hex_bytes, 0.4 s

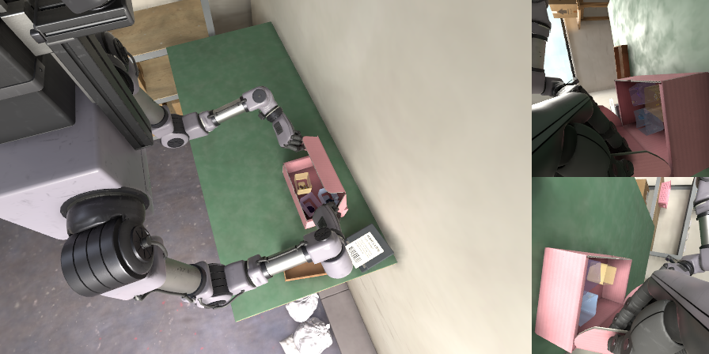R 196 895 308, 63 57 53, -70 11 70, 0, tips 15 40 124, 21 52 126, 5 54 125, -11 40 63, -27 38 57. L 104 896 574, 84 55 -6, 11 -6 99, 0, tips 15 -38 124, 21 -50 125, 5 -51 125, -12 -43 55, -28 -40 51. Base. Camera 1057, -3 90 44, 100 3 0

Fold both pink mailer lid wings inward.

7FD8C48088747A9A02FFF8008008008008008008007F07F57FF8077D97FF8077E57E978B8157787B6629FFF800800800800800800800800800800800800800800800800800800
